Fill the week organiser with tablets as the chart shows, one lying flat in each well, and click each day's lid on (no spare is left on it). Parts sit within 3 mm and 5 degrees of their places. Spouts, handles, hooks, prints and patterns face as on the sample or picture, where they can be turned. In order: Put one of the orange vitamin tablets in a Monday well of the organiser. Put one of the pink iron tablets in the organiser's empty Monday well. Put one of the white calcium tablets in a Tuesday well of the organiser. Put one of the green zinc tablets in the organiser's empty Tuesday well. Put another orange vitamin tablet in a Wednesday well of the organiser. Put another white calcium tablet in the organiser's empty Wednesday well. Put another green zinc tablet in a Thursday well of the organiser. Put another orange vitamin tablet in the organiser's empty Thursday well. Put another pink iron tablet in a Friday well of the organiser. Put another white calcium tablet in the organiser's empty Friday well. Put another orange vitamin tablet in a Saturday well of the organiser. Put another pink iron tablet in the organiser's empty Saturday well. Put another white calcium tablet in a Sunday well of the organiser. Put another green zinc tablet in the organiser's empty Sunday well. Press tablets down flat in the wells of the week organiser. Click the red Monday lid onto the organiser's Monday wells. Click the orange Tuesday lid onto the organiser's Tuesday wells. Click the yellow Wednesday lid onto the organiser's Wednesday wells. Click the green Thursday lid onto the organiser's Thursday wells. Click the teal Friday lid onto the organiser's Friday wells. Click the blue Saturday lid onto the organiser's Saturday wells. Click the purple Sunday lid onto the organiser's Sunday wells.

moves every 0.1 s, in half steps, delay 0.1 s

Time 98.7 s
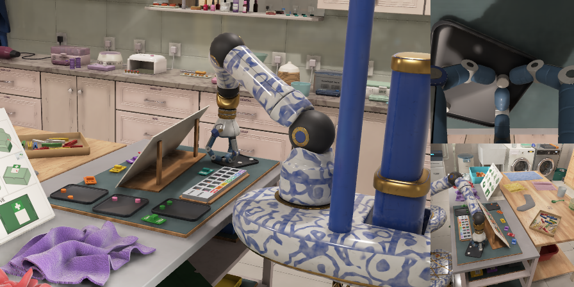C515 R514647739500600500443499583017t500484632i514508632m486508632e509548667

Rt500503501i496498501m503498501
Rt500504501i496498501m504498501
Rt500501499i497498498m503498498
Rt500504496i494496494m507496494
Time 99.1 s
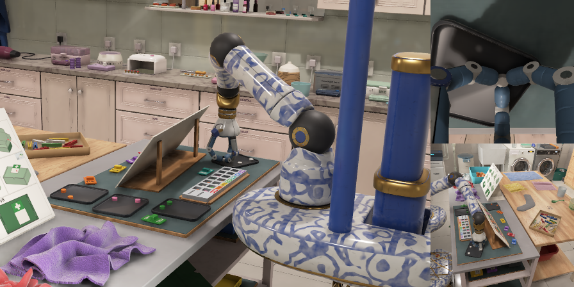C515 R514647739500600500443499582011t500487633i512507633m488506633e509547667

Rt500506494i490494491m510494491
Ri491495493m509495493
R500492500
R500472500t500505497m508496495e496492491
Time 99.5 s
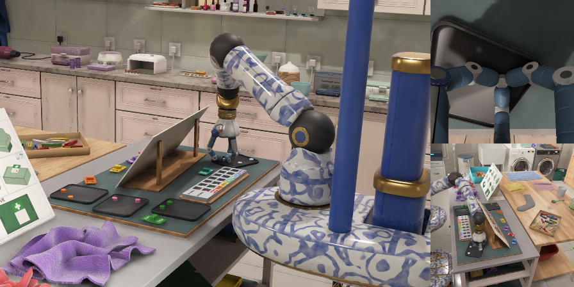C515 R514648739500600500443500583009t500487631i511506631m490506631e509548667

R499456479e496474473
R499450445
R499458414
R497476397
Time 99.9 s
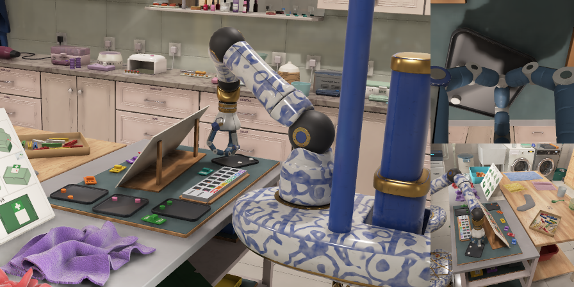C515 R514640734499600500444499583009t500487631i511507631m489506631e509542661

R497492388
R499500385e502450418
R499502385
R497506388
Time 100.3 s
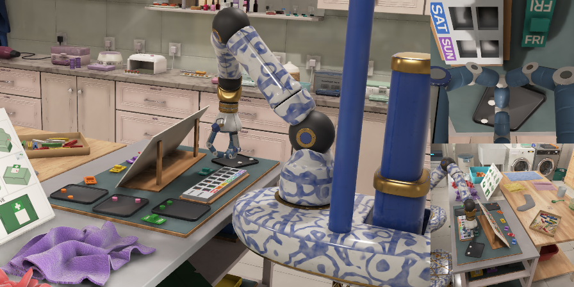C515 R513637711499600501444499583009t500487631i511507631m489506631e510529643

R499516402
R500528426
R499534454
R499532479
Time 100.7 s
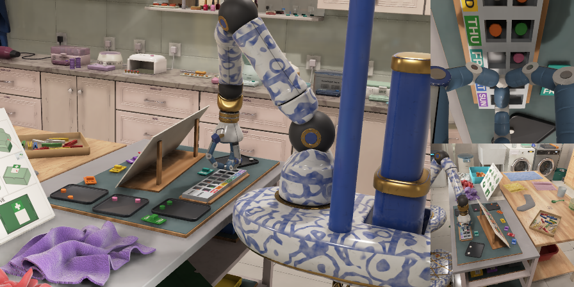C515 R513639692499600501444499583009t500487631i511507631m489506631e513522631

R501522494498500499500
R500510500
hold
Ri492494495
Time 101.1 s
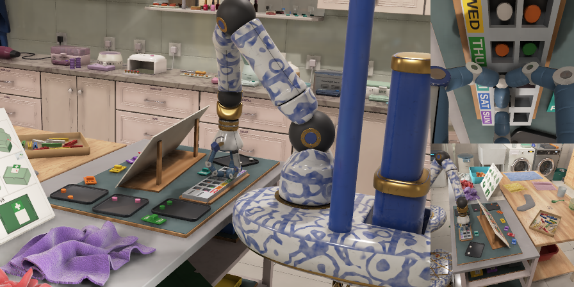C515 R513644688500600500444500583009t500487631i511506631m490506631e512523632

hold
R500500500
hold
hold
hold
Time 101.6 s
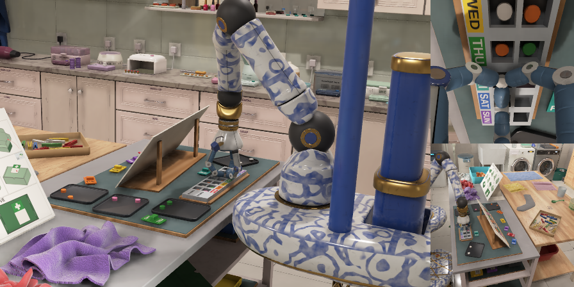C515 R513644688500600500444500583009t500487631i511506631m490506631e512523632

R500500500
hold
hold
hold
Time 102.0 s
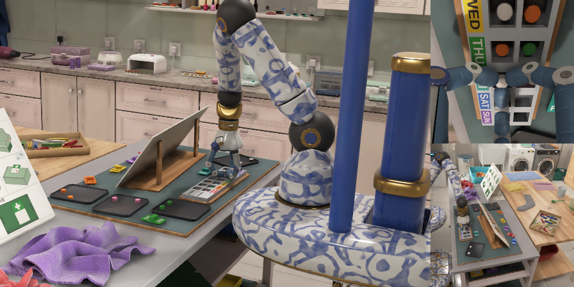C515 R513644688500600500444500583009t500487631i511506631m490506631e512523632

Rt500504498i494496496m506497496
Rt500501499i498499499m502499499
Rt500499500i501500500m499500500
Rt500499500i501501500m499501500
Rt500498500i502501500m498501500
